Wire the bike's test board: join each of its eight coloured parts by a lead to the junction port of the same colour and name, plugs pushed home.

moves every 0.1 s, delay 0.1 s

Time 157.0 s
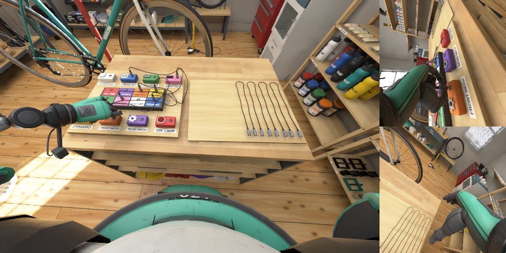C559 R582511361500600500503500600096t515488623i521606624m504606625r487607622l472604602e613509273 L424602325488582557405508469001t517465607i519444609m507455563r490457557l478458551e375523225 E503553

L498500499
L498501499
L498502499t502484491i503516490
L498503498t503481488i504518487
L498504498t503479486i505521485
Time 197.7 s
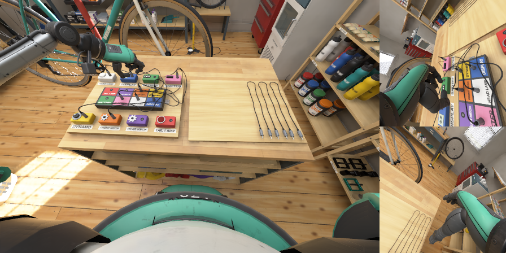C559 R582510361500600500503500600096t515488623i521606624m504606625r487607622l472604602e613509273 L445584361495597525412507453011t518471606i518435608m506456575r490460566l479461560e385545267 E503553

L547499475490498495500
L547498476490498495500
L547498476490498495500
L546499476490498495500
L546500476490499495500e515505516
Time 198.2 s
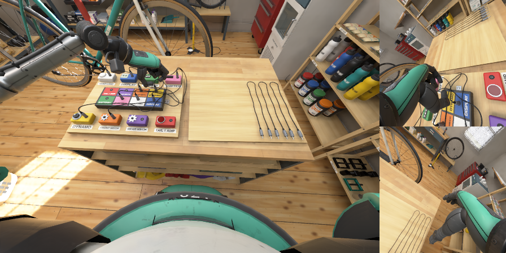C559 R582510361500600500503500600096t515488623i521606624m504606625r487607622l472604602e613509273 L471584348504600506415506448011t518471606i518435608m506456575r490460566l479461560e390549274 E503553

L546503476490499495500
L544510476490498496500
L542518477490498496500
L541523478490498495500
L540526479490498495500
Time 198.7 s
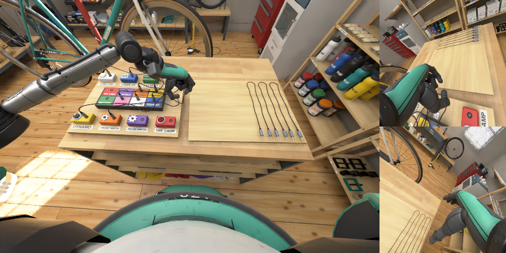C559 R582511361500600500503500600096t515488623i521606624m504606625r487607622l472604602e613509273 L496588335512599488417503445011t518471606i518435608m506456575r490460566l479461560e400554282 E503553

L539526479490498495500
L537525480491498495500
L529526484493499497500e517514503
L519524489496499498500
L509518494
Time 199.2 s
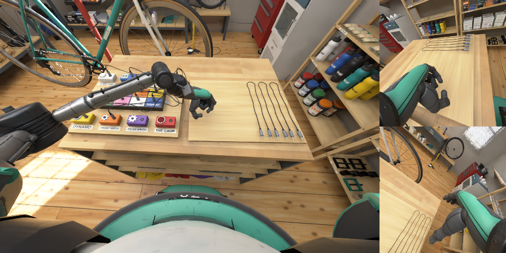C559 R582511361500600500503500600096t515488623i521606624m504606625r487607622l472604602e613509273 L516602324520594471419500442011t518471606i518435608m506456575r490460566l479461560e411564286 E503553

L502512498500500499500
L500505500
hold
L500499500500500500500
hold
B500499500
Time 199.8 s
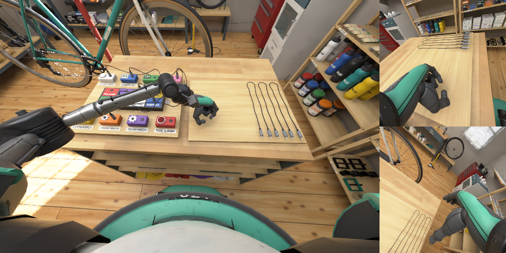C559 R582511361500600500503500600096t515488623i521606624m504606625r487607622l472604602e613509273 L519608323522593470419500442011t518471606i518435608m506456575r490460566l479461560e413567285 E503553

B500494500
B500484500
B500472500
B500461501
B500454501
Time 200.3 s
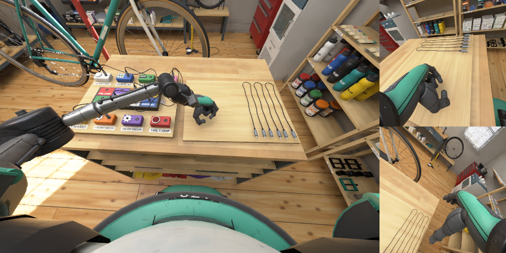C559 R582510361501600500503500600096t515488623i521606624m504606625r487607622l472604602e613509273 L519608323522593470419501442011t518471606i518435608m506456575r490460566l479461560e412567285 E503553

B500449501
B500448500
B500449501
B500452501
B500457500
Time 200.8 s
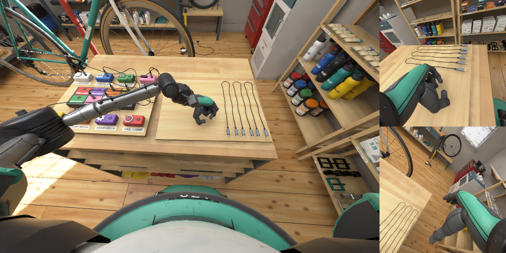C559 R583511361500600500503500600096t515488623i521606624m504606625r487607622l472604602e611509273 L519608323522593470419500442011t518471606i518435608m506456575r490460566l479461560e410567286 E503553

B500466500
B500477500
B500488500
hold
hold
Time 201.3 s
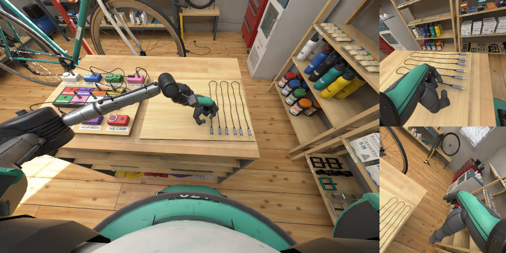C559 R582511361500600500503500600096t515488623i521606624m504606625r487607622l472604602e612509273 L518608323521593470419500442011t518471606i518435608m506456575r490460566l479461560e412567286 E503553

hold
hold
hold
hold
hold
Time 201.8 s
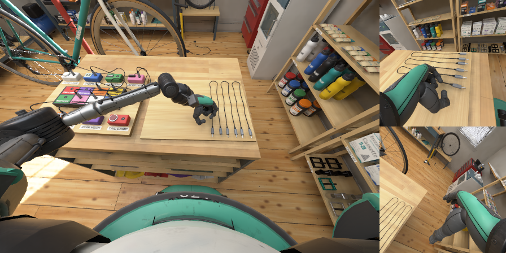C559 R582511361500600500503500600096t515488623i521606624m504606625r487607622l472604602e613509273 L519608323522593470419500442011t518471606i518435608m506456575r490460566l479461560e412567285 E503553

hold
hold
L501500499
L503502496500502500500
L506505492500505500500
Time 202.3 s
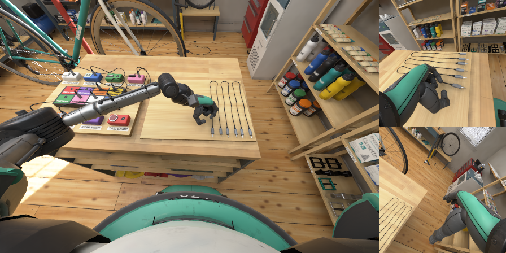C559 R582511361500600500503500600096t515488623i521606624m504606625r487607622l472604602e613509273 L519608322522593470419500442011t518471606i518435608m506456575r490460566l479461560e413567285 E503553

L509507488500507500500
L511509486500508500500
L510511487500507500500
L507511490500505500500
L505509493
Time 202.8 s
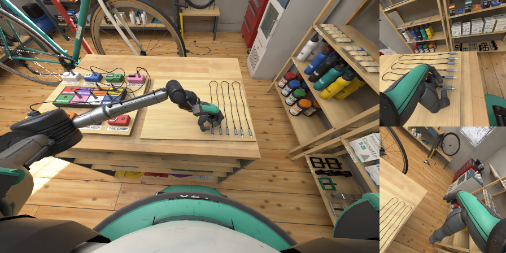C559 R582511361500600500503500600096t515488623i521606624m504606625r487607622l472604602e613509273 L524613316518593467412500453011t518471606i518435608m506456575r490460566l479461560e416569286 E503553

L502509497500501500500
L500508499
L500506500
L500504500
L500503499
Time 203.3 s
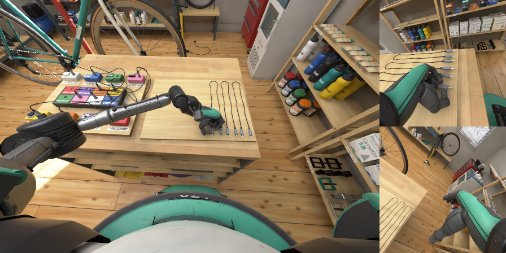C559 R582511361500600500503500600096t515488623i521606624m504606625r487607622l472604602e613509273 L525617315517593467411500454011t518471606i518435608m506456575r490460566l479461560e418571286 E503553

hold
hold
Lt500499501i500501500
Lt499496501i500505501
Li500505500
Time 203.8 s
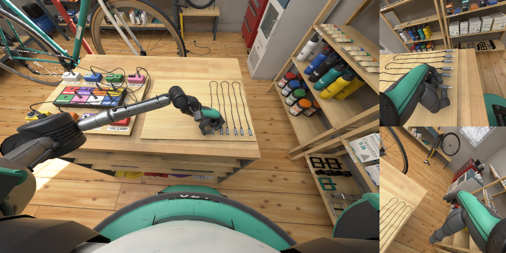C559 R582511361500600500503500600096t515488623i521606624m504606625r487607622l472604602e613509273 L525617315517593467411500454010t518471606i518435608m506456575r490460566l479461560e418571286 E503553

Lt500496500i501505500
Li501505500
Li501505500
L500503500t499500500i499500500
Li500501499m500500499r500500499l500500499
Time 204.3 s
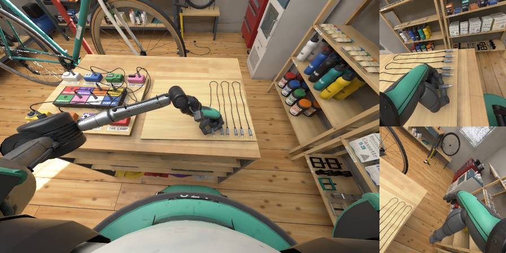C559 R582511361500600500503500600096t515488623i521606624m504606625r487607622l472604602e613509273 L525617315517593467411500454003t518467606i519442608m506456575r490460566l479461560e418571286 E503553

Lt500497498i500503498m500500497r500500497l500500498
Ll501500497
Lt500496499i501505499m500500497r500500497
Lm500500497r500500497l501499497
Lt500496499m500500497r500500497
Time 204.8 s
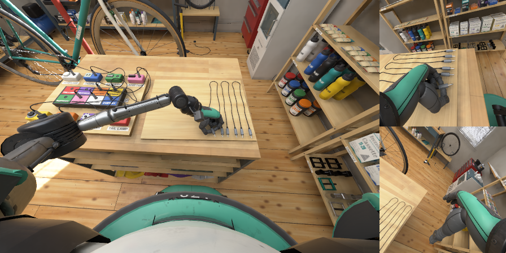C559 R582511361500600500503500600096t515488623i521606624m504606625r487607622l472604602e613509273 L525617315517593467411500454002t519466605i519443607m506456571r490460563l479461557e418572286 E503553

Lt499495498i500505498m500500497r500500497l500500498
Lm500500497r500500497l500500498
hold
Lm500500497r500499497l500499498
hold
Lm500500497l500499498
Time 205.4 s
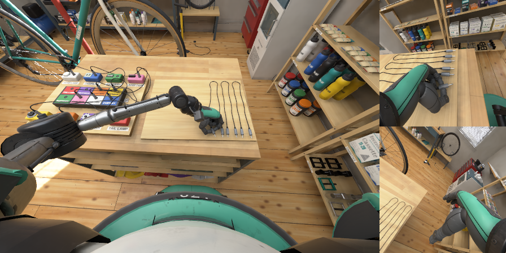C559 R582511361500600500503500600096t515488623i521606624m504606625r487607622l472604602e613509273 L525617315517593467411500454001t518466606i519443607m506456566r490459558l479460553e418572286 E503553

hold
Lm500499498r499499499l500499499
Lt500494498i501506498
L499500499t500489495i502510495m500500501l500499500
L499497499t500487493i502512494m500500501r500499500
L500489500t501486492i503513493
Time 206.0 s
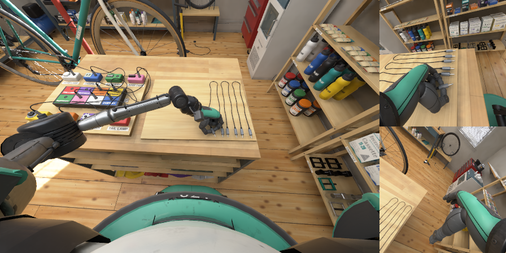C559 R582511361500600500503500600096t515488623i521606624m504606625r487607622l472604602e613509273 L525617315517593467411500454001t518465606i519444607m506455563r490458556l478459551e418571286 E503553

L500480501t500490495i500509496m500500499r500499499
L497474503501500500500t501494497i498505498
L491471506502500500500
L478476514505500502500
L466482522507500503500
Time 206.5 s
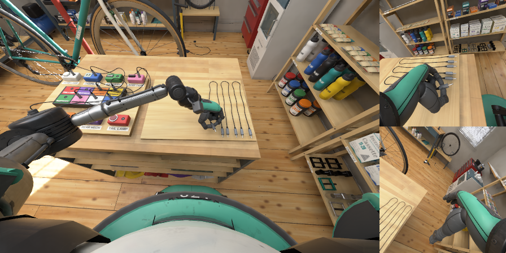C559 R582511361500600500503500600096t515488623i521606624m504606625r487607622l472604602e613509273 L523607316517593469411501454001t518465606i519444608m506455563r490457556l478458551e416568287 E503553

L459487526508501503500
L456488528510501503500e474482492
L455489529510500504500
L455489529510500504500
L455489529510501504500
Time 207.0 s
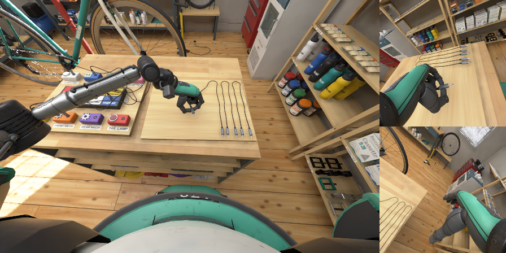C559 R582511361500600500503500600096t515488623i521606624m504606625r487607622l472604602e613509273 L501599330511598485411503455001t518465606i519444608m506455563r490457556l478458551e403559283 E503553

L455490529510501504500
L455490529509500504500
L456489529510500504500
L455489529510500504500
L455489529510500504500
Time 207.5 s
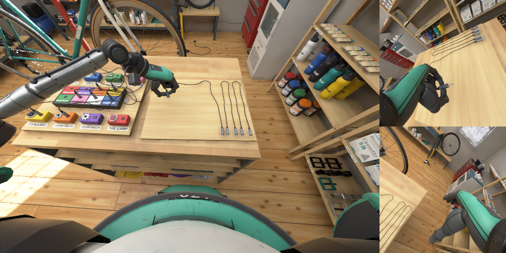C559 R582511361500600500503500600096t515488623i521606624m504606625r487607622l472604602e613509273 L476593346504600503410505456001t518465606i519444608m506455563r490457556l478458551e393553276 E503553

L455490529510500504500e490489492
L455490529510500504500
L455490529510500504500
L456490529510501504500
L455490529510501504500
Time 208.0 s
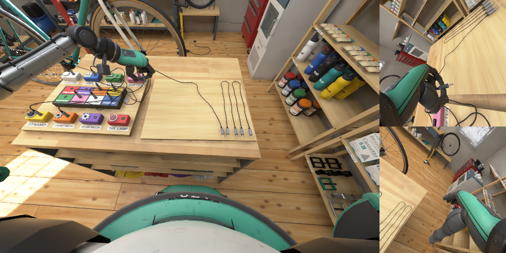C559 R582511361500600500503500600096t515488623i521606624m504606625r487607622l472604602e613509273 L451587362497598521410506457001t518465606i519444608m506455563r490457556l478458551e389548272 E503553

L455490529510500504500
L455489529510500504500
L455490529510500504500t501492496i501506497
L457497528510500504500t501493496
L458505527511500504500e504501505
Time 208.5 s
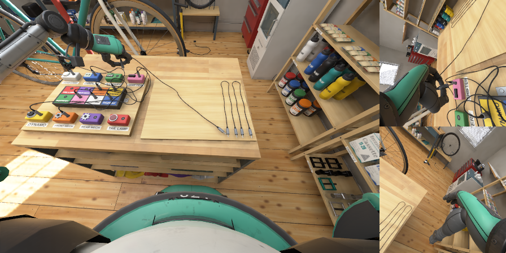C559 R582511361500600500503500600096t515488623i521606624m504606625r487607622l472604602e613509273 L425582378490592539409507459001t518465606i519444608m506455563r490457556l478458551e388547272 E503553

L460517525510500504500t501492496
L464525522510500504500t501491495i501507496
L474529516507500503500t501490494i501509495
L484526510505500502500t501488494i501510495
L494519504t501490495i502509496
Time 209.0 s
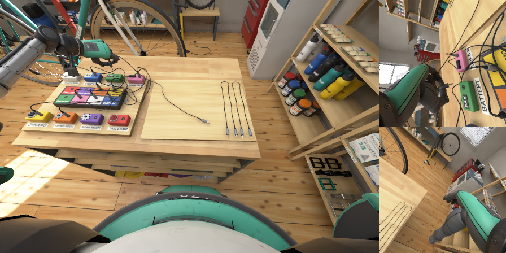C559 R582511361500600500503500600096t515488623i521606624m504606625r487607622l472604602e614510273 L405591391485583554408508461000t518465606i519444608m506455563r490457556l478458551e392551276 E503553

L498511501501500501500t501493497i501505498
L501505499
L500502499
Li501506497
hold
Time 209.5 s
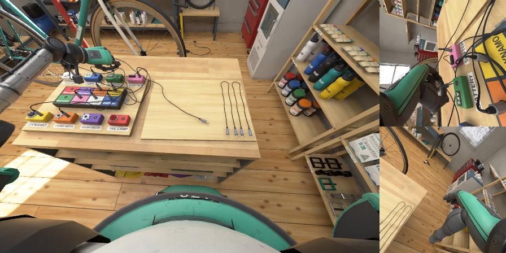C559 R583511361500600500503500600096t515488623i521606624m504606625r487607622l472604602e613509273 L403597392484582555408508461000t519465606i519444608m506455563r490457556l478458551e394554276 E503553

hold
L502503501504500502500
L502508502507500503500t500494497i501505497
L502509502507500502500
L502508504505500501500
